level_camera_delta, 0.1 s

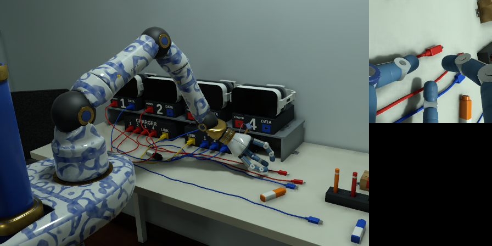R 246 574 1183, 79 58 -20, 8 -42 -91, 31, tips 0 -24 147, 20 12 147, -20 12 146. Base. Camera 612, -2 33 94, 100 6 0

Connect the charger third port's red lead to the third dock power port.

R511500496500502500501t500500500i500500500m500500500 B500500500
